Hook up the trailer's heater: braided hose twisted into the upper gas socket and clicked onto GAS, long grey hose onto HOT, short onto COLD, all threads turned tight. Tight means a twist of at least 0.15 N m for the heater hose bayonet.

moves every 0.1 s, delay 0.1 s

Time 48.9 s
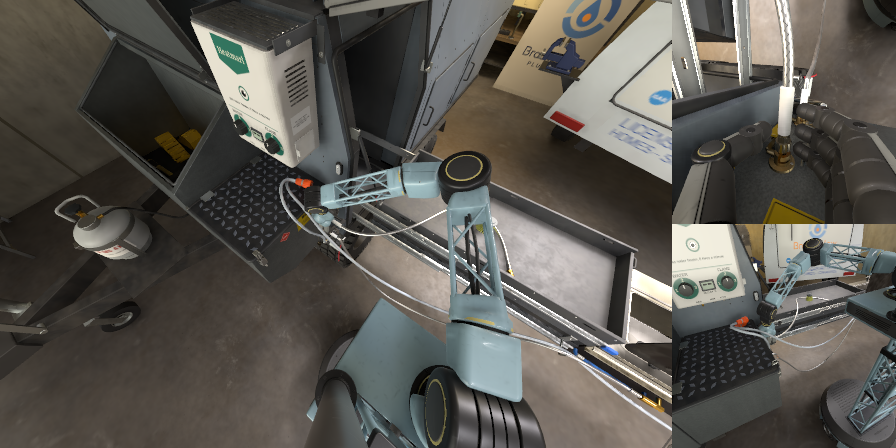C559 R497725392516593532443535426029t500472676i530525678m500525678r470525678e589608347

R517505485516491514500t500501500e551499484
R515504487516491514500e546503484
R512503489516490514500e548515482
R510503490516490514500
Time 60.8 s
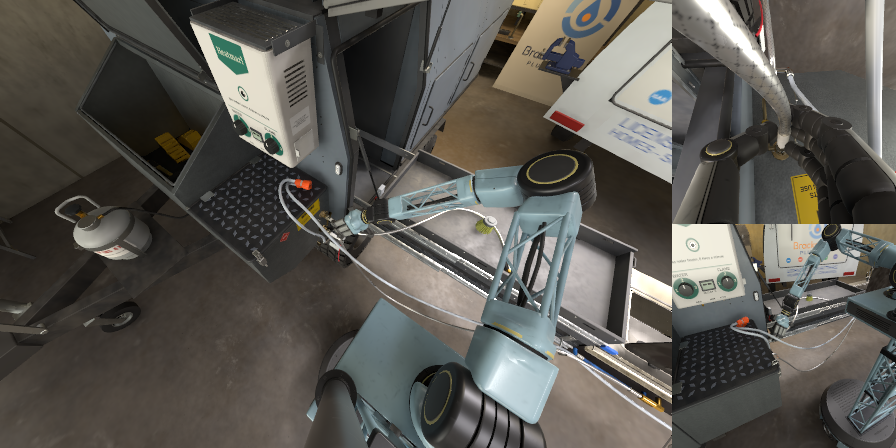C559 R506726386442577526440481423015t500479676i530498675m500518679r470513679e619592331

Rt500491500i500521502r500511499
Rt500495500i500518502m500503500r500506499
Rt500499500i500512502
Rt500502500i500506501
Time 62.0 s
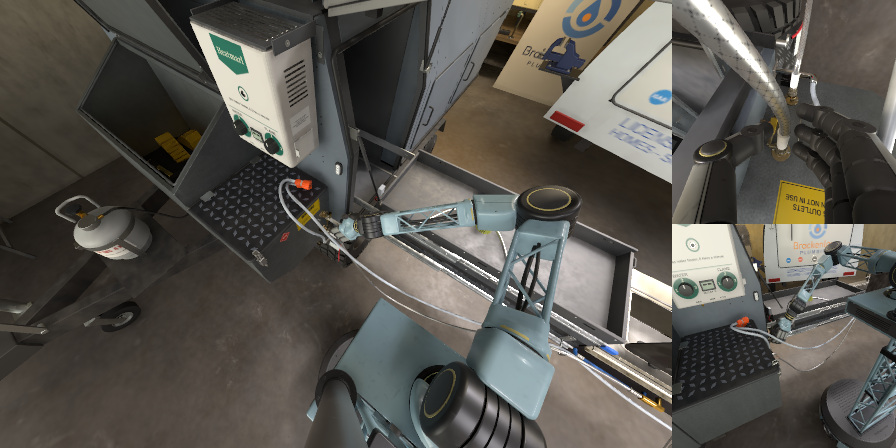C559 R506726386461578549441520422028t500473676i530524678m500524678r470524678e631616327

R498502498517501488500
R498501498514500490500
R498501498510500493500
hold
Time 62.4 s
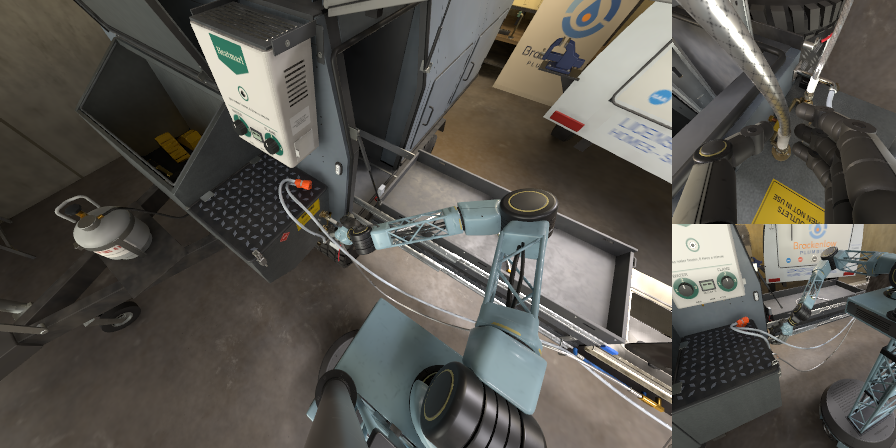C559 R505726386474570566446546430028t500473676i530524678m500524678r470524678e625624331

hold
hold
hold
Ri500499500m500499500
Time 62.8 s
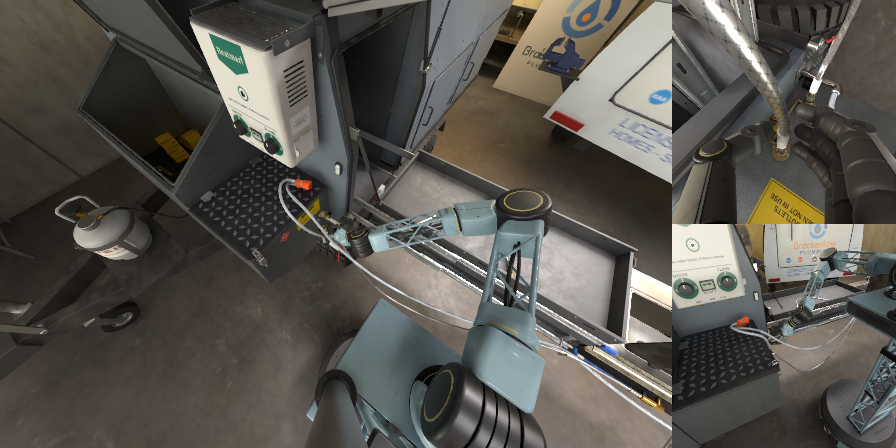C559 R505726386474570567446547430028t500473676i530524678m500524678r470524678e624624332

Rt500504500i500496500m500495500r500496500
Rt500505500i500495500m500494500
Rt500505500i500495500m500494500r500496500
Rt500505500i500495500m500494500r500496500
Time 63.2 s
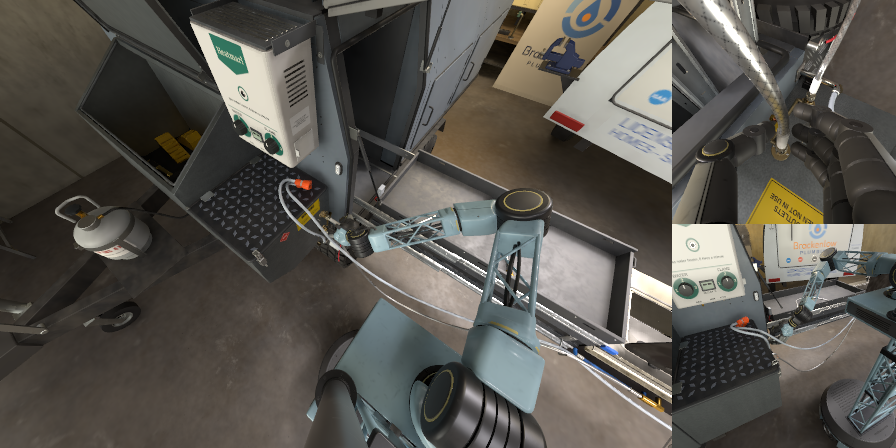C559 R505726386474570567446547430020t500477676i530520678m500520678r470521678e624624332

Rt500505500i500495500m500494500r500496500
Rt500505500i500495500m500494500r500496500
Rt500499500i500495500m500499499r500496500
Ri500495500m500499499r500496500
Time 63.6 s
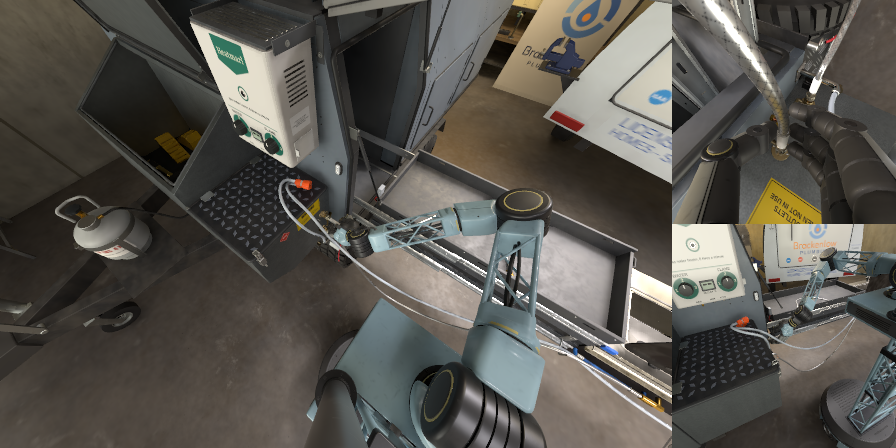C559 R505726386474570567446547430012t500480676i530514678m500515679r470516678e624624332

Ri500495500r500496500
Ri500495500r500495500
Ri500495500r500495500
Ri500494500r500495500
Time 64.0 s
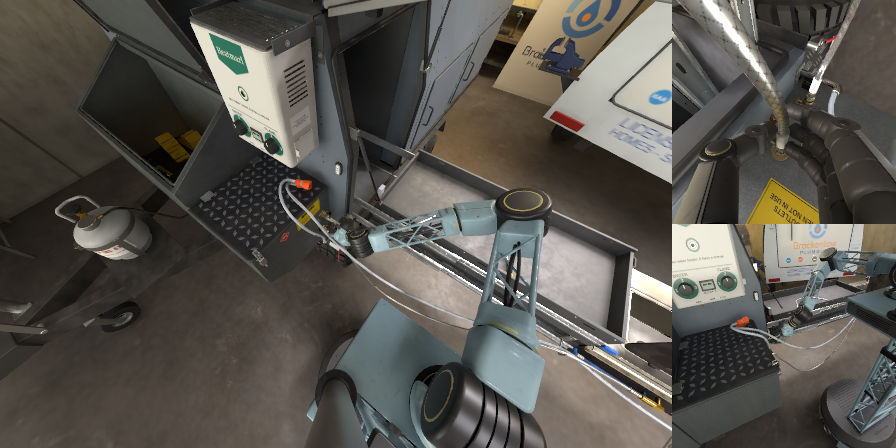C559 R505726386474570567446547430014t500479676i530508678m500516678r470511678e624624332

Rt500502499i500499499m500498499r500499499
Rt500515494i500494497m500491497r500493497
Rt500525489i500490494m500487495r500488494
Rt500527487i500488494m500485494r500486494
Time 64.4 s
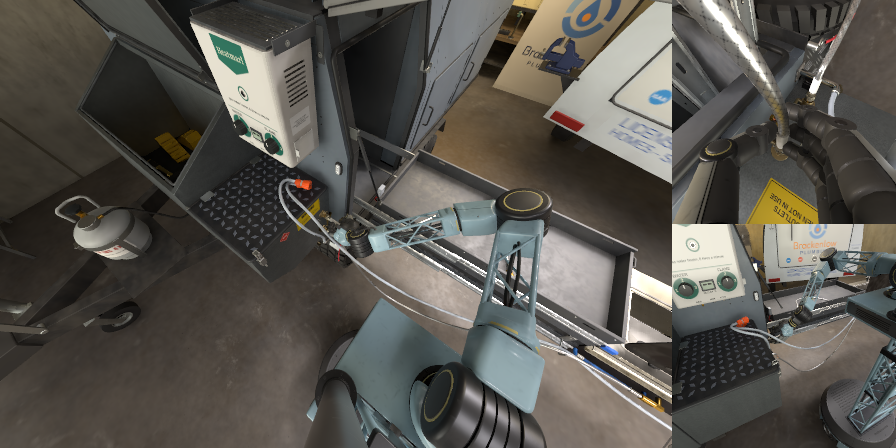C559 R505726386474570567446547430010t500481675i530503676m500515678r470510678e624624332

Rt500528485i500490494m500483492r500484492
Rt500531483i500493496m500480491r500481491
R500499499498501502500t500534480i500494497m500479491r500480490
R500499499494501504500r500480491
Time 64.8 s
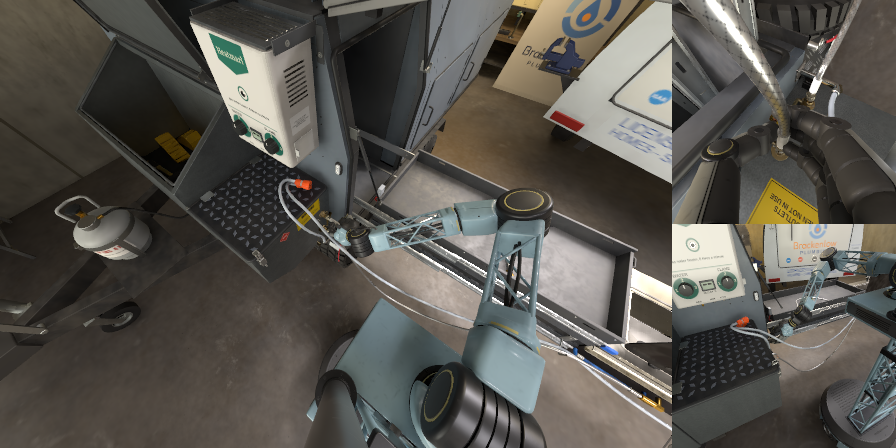C559 R505726386474570567447547430008t500483675i530493671m500514678r470510678e625624332

R501499500490501507500
R501499500488501509500
R501499500486501511500
R501499500485501512500
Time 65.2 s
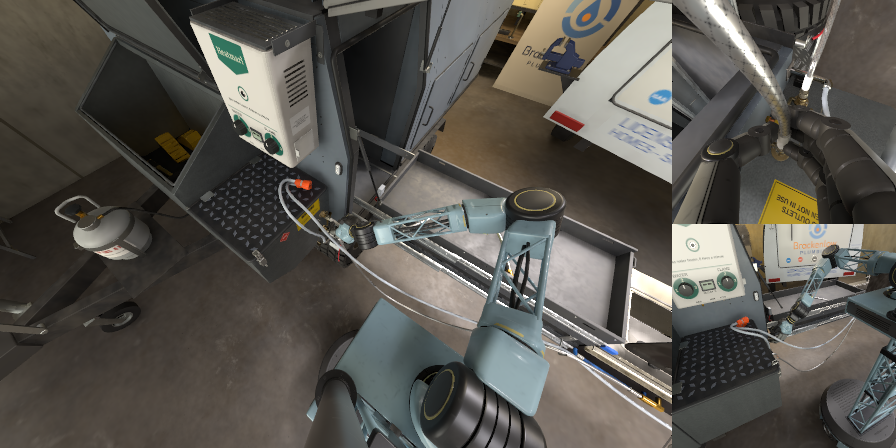C559 R505726386467575557443532425008t500483674i530493671m500515678r470510678e628621329

R502499500484501512500e508485493
R502499500484501511500
R502499499484501511500
R502499499485501511500
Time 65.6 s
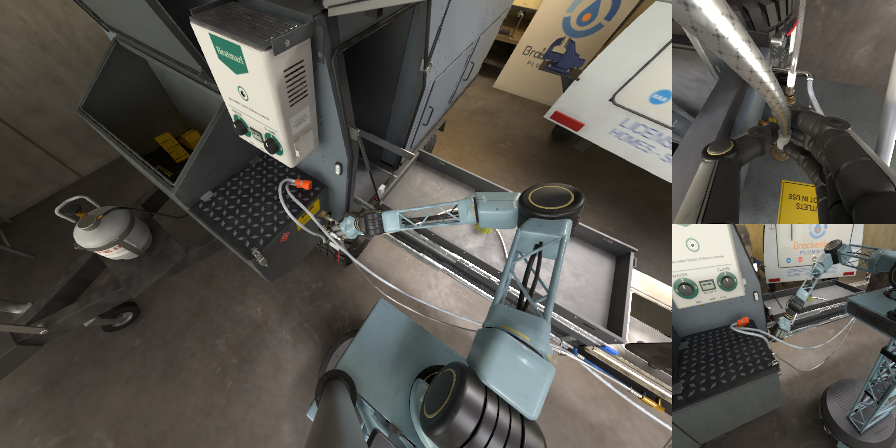C559 R505726386455579541440507421008t500484674i530493671m500515678r470511678e631614327

R502499499485501511500
R502500498486501510500
R502499499490501507500
hold
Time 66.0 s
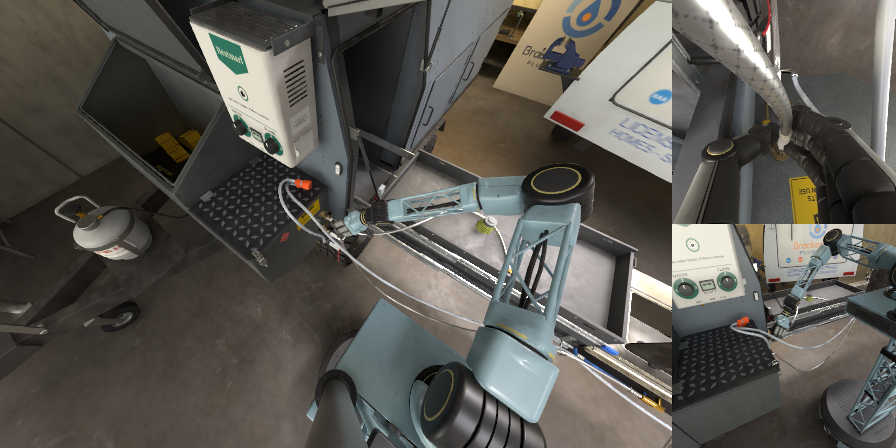C559 R506726386443577528440484421008t500484674i530494672m500515679r470512679e625600329

hold
R501498498
R500498498
Rt500530483i500495498m500479490r500479490
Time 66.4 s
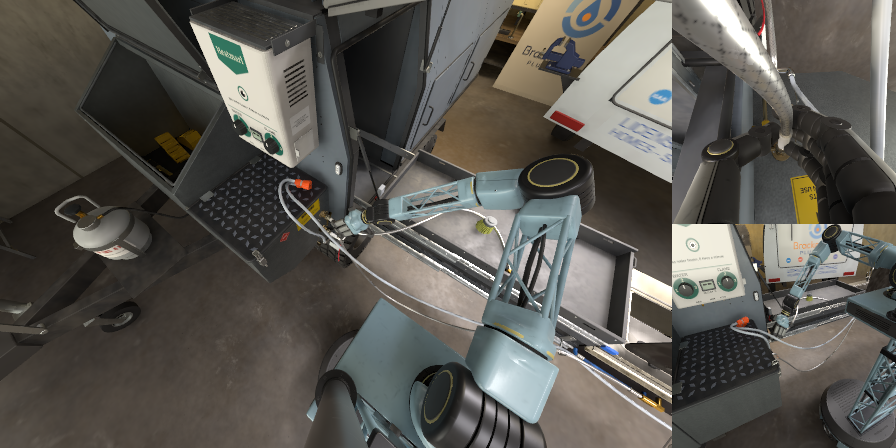C559 R506726387442577526441482422008t500485673i530494672m500516679r470512679e621594330

Rt500518491i500507502m500489494r500490494
Rt500498499i500524505m500504497r500507498
Rt500486503i500532506m500512499r500515500
Rt500484503i500525504m500512499r500517501
Rt500485502i500515501r500512501
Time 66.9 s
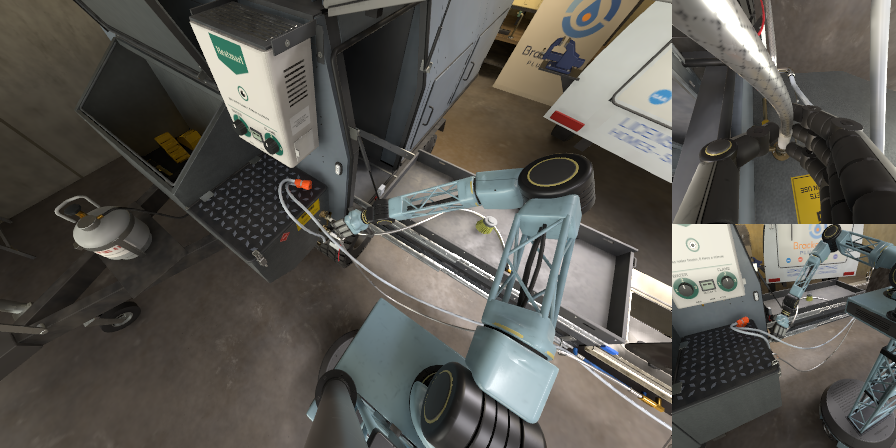C559 R505726386442577526440482422022t500478675i530519677m500523678r470521678e621594330

Rt500493500i500506500m500503500r500504500
Rt500499500
R502496498500500499500
R507486493501500496500
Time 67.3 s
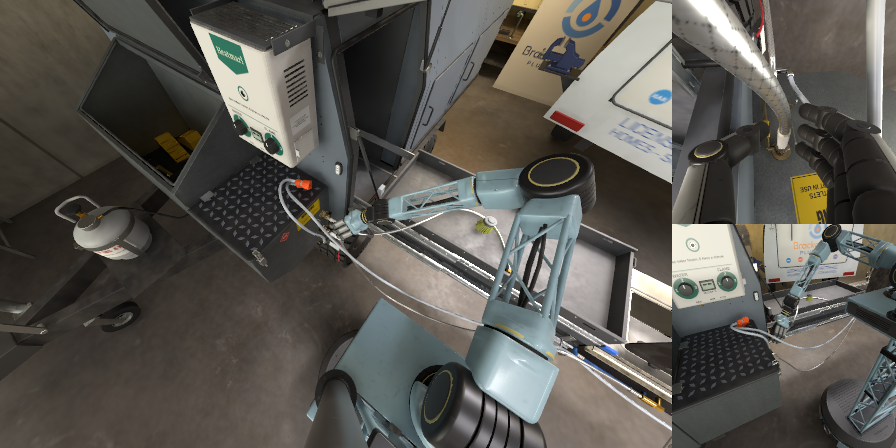C559 R506726386442577526440481422037t500468676i530528678m500529678r470528678e621594330

R512475488502500493500
R516467483503499490500
R517464482503500490500
R519465482502501490500
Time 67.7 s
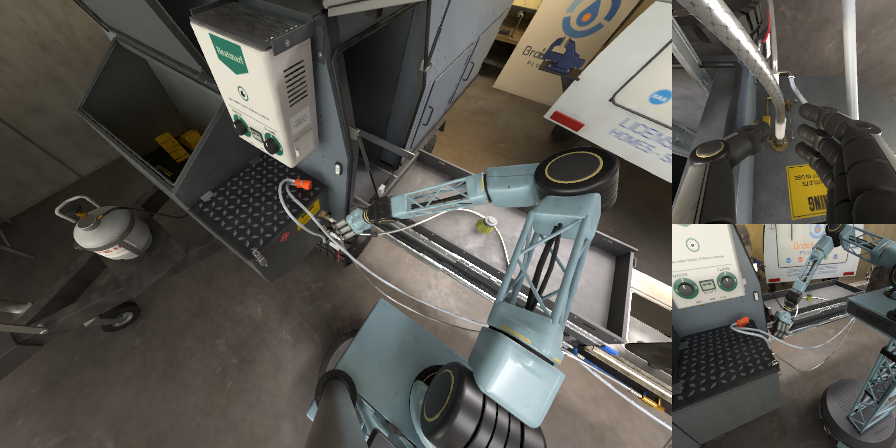C559 R511716381450582528439490421035t500470676i530528678m500528678r470528678e623580324

R524466481500504492500
R533466481498509494500
R541466480496515497500
R550468480494521500500
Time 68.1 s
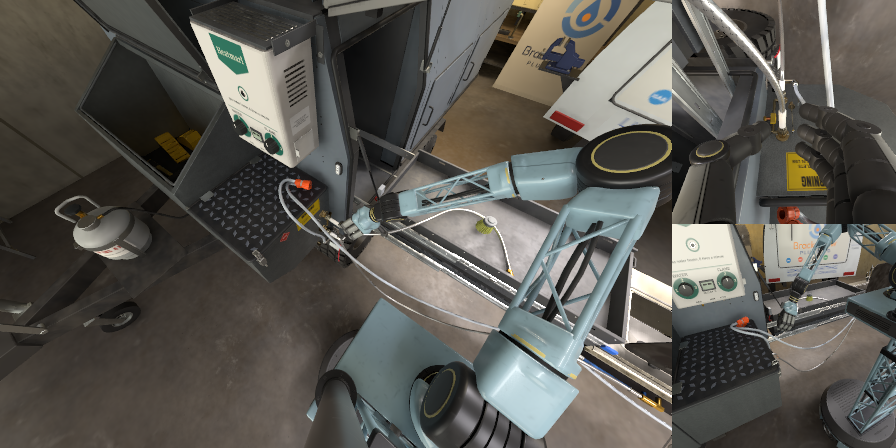C559 R520704375460586531433496425035t500470676i530528678m500528678r470528678e624566316

R555470479492525502500e527466450
R557472479492527503500e523466447
R557471480492527503500e515462445
R556471480492527503500e507459443
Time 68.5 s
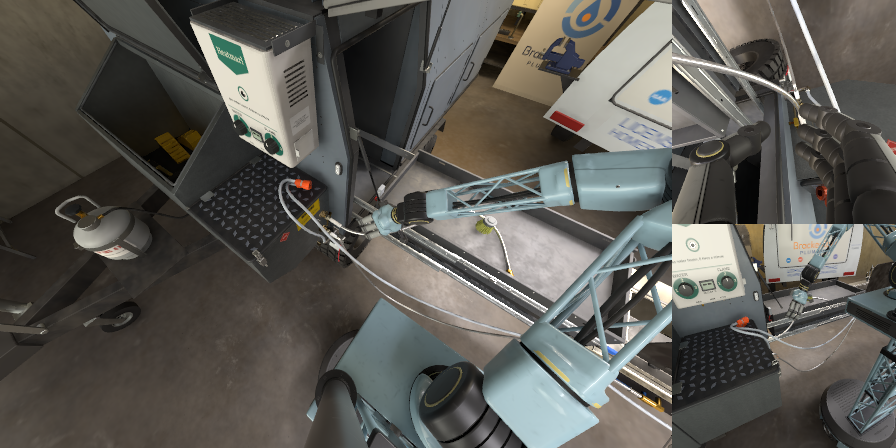C559 R543690365470589535411488455035t500470676i530528678m500528678r470528678e635548291

R556472481492527503500e503460443
R556474481492526503500e502466444
R556475482492525503500e505474445
R558479482492522503500e501476448
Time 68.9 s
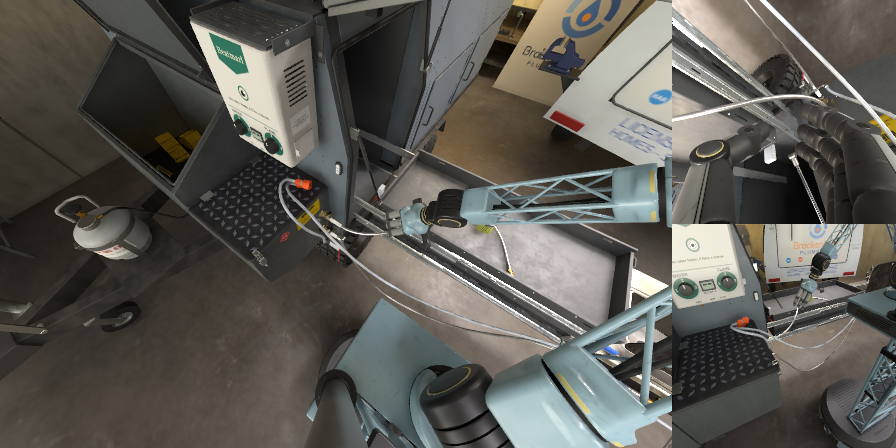C559 R563680358478591536403482487035t500470676i530528678m500528678r470528678e636536274

R561483482492520502500e493474454
R565488483492518500500e499484458
R568493484492515499500e514500461
R571501485492511499500
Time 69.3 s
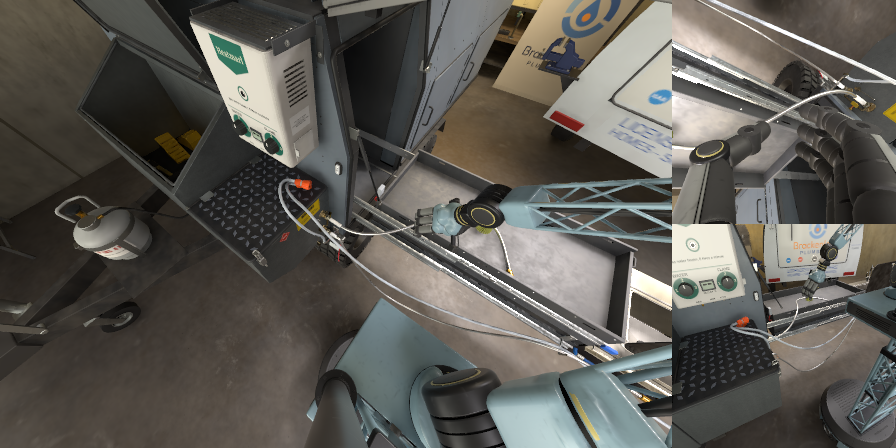C559 R587673350485594531404479517035t500470676i530528678m500528678r470528678e635527255

R572506485492507499500
R571513486493504497500
R570517488493501496500e525524483
R570521489493499496500e526527488
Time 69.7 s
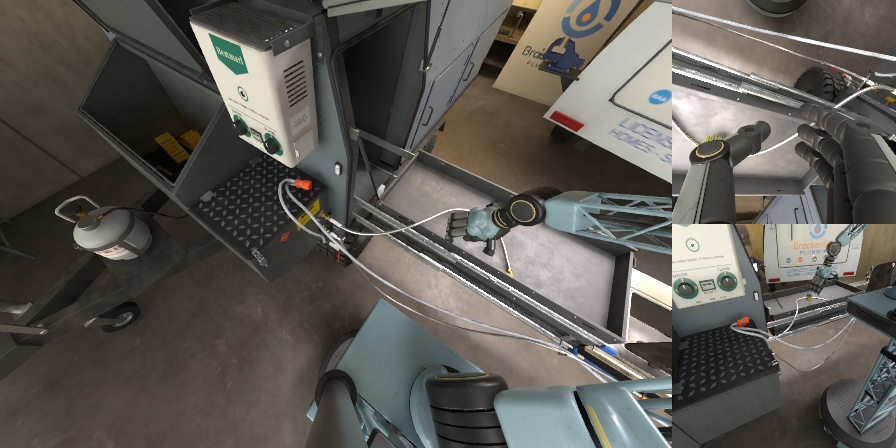C559 R615674343489597522406483530035t500470676i530528678m500528678r470528678e645534241

R570522489493498496500e525528491
R570522488493497496500e521525494
R569522488494497495500e519525496
R569523489494497495500e518525499
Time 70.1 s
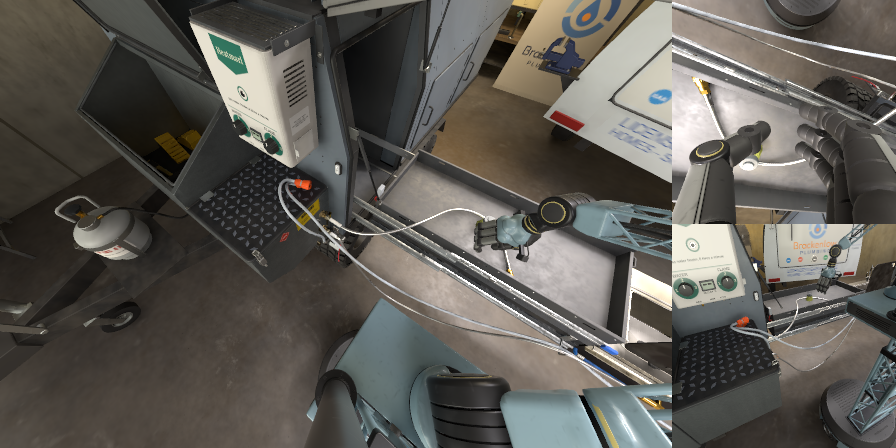C559 R642683337493599513405489529035t500470676i530528678m500528678r470528678e656545236

R568523490494497495500e517525502
R562521490494497496500e514523504
R554517492494498496500e512520505
R541513494496498496500
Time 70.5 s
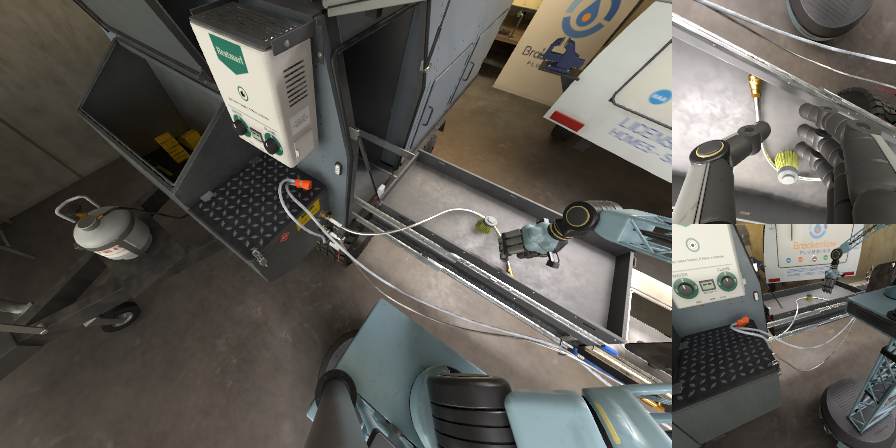C559 R669691332496600505403495526035t500470676i530528678m500528678r470528678e663556235

R530510496497499497500
R517506498498499498500
hold
hold
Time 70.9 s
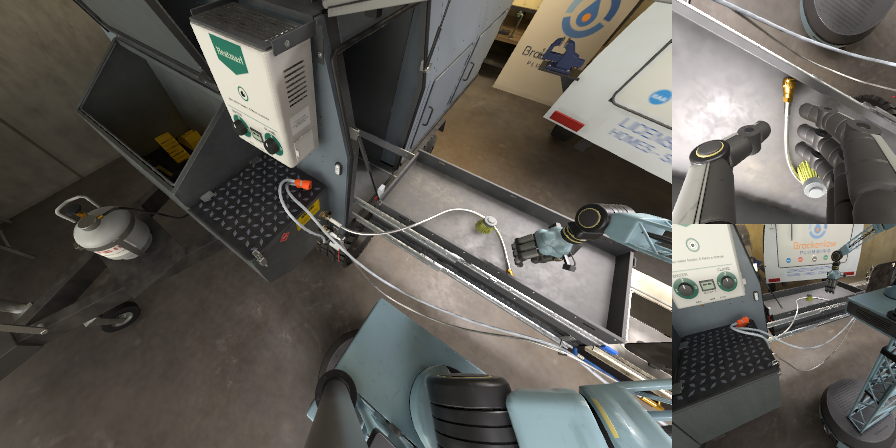C559 R682696329499600500403499524035t500470676i530528678m500528678r470528678e666561236

hold
R498511500500503499500
R496523500500507500500
R493532500500510500500
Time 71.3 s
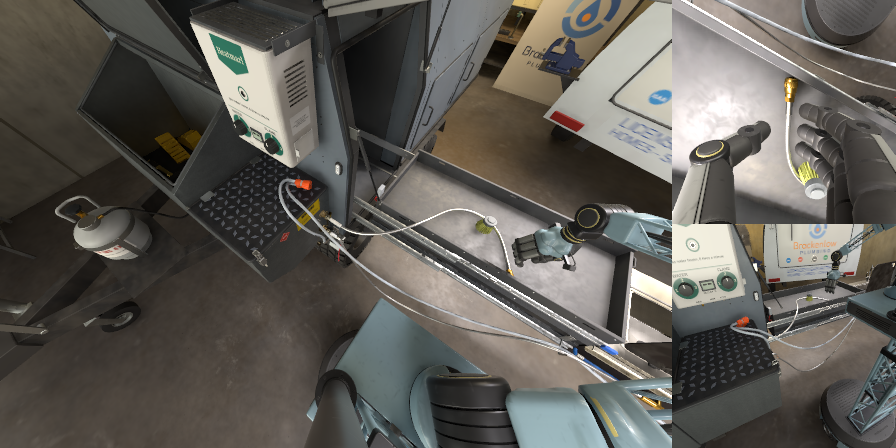C559 R682697330500600499403500525035t500470676i530528678m500528678r470528678e666561237

R493532500500510500500e505514512
R494528500501507500500e505513509
R496523500501505500500e505512507
R498518500e504510507
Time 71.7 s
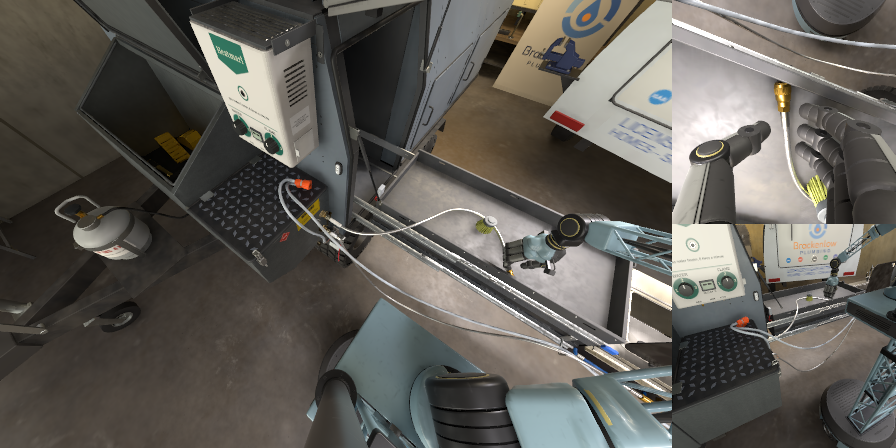C559 R680709329500600500407500537035t500470676i530528678m500528678r470528678e668566242

R499517500e504510506
R500516500e503509505
R500514500e503509505
R500509500e502506503
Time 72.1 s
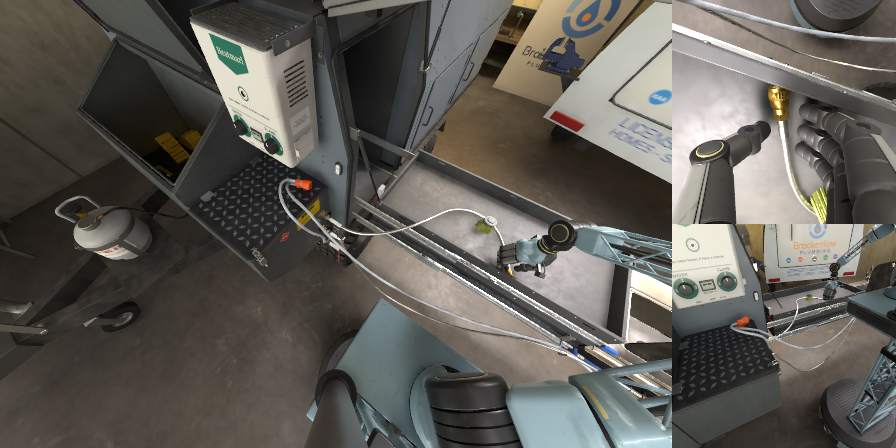C559 R679717330500600500408500539035t500470676i530528678m500528678r470528678e670570244

R499505500500500500500e501503502
Re501504501
hold
Ri500501501
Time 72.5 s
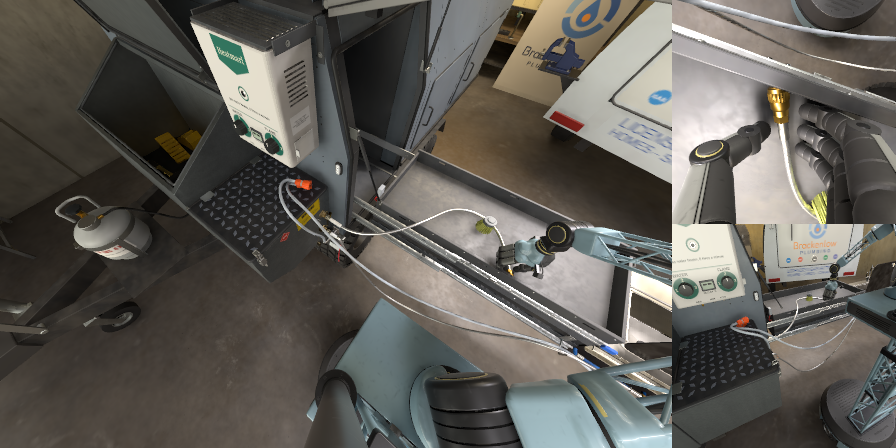C559 R679717330500600500408500539035t500470676i530528678m500528678r470528678e670571245

R500504500m500500501
R500502500
Rr500501501
R500502500
hold
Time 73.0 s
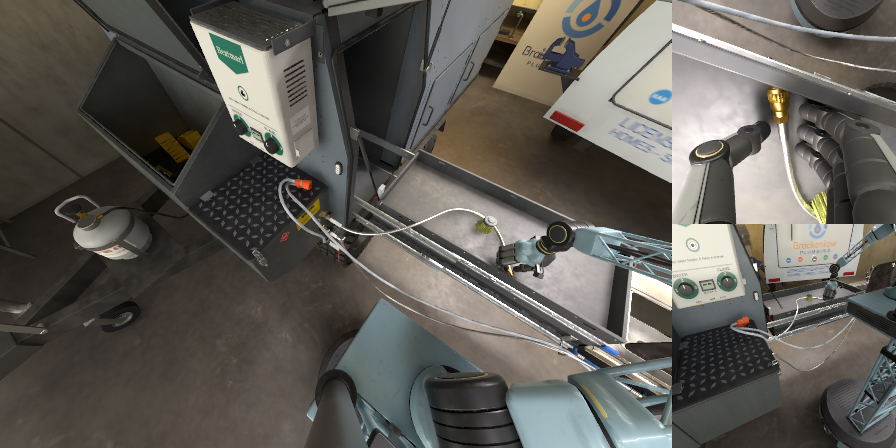C559 R679717330500600500408500539035t500470676i530528678m500528678r470528678e670571245

hold
Rt500503500i500497500m500496500r500496500
Rt500505500i500495500m500495500r500495500
R500502500i500495500m500494500r500494500
Rt500505500i500495500m500495500r500495500
Rt500505500i500495500m500495500r500495500
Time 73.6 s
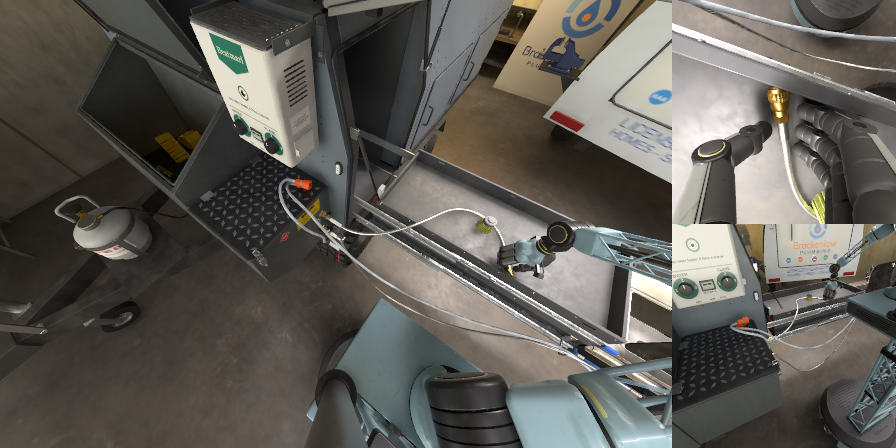C559 R679717330500600500408500539027t500473676i530523678m500523678r470523678e670571245

Rt500505500i500495500m500495500r500495500
Rt500505500i500495500m500495500r500495500
Rt500505500i500495500m500495500r500495500
Rt500505500i500495500m500495500r500494500
